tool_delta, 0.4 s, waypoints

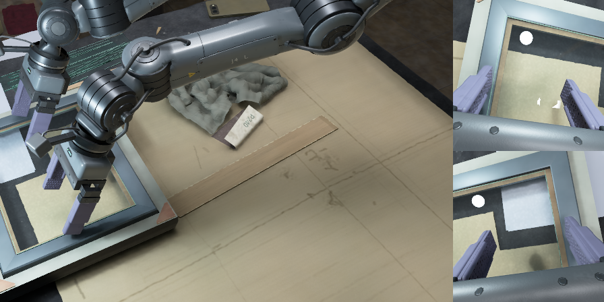R -371 725 786, -41 86 -31, -48 8 87, 94. L -268 726 596, -45 86 -23, -49 -2 87, 94. Base. Camera 795, 0 71 70, 100 0 0

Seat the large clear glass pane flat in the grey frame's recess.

R498500502501500501500 L498512500499500500500 B500500500
